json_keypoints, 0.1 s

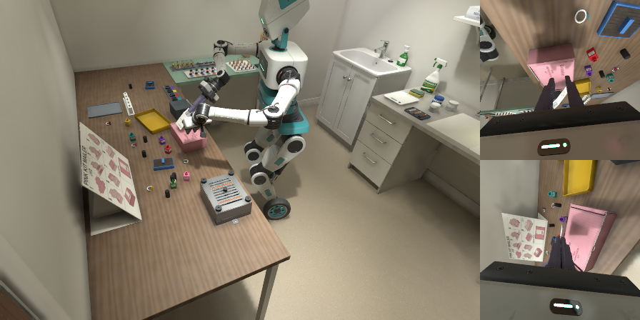R 556 142 167, 71 41 -57, -53 -22 -82, 0. L 558 283 132, 24 -60 -77, 93 38 0, 27. Base. Camera 515 1511 953, -14 -76 -64, -99 14 5
{"right": {"points": [470.3, 93.5, 236.1, 561.0, 144.5, 175.5, 550.2, 140.0, 159.0]}, "left": {"points": [528.7, 354.5, 223.4, 579.6, 291.9, 131.5, 536.2, 274.1, 131.5]}, "base": [0.0, 0.0, 0.000]}

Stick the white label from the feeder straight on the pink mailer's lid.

{"right": {"points": [470.5, 97.5, 235.7, 561.2, 148.9, 175.4, 550.5, 144.5, 159.0]}, "left": {"points": [528.6, 353.8, 223.4, 579.5, 291.3, 131.4, 536.0, 273.6, 131.4]}, "base": [0.2, 0.0, 0.000]}
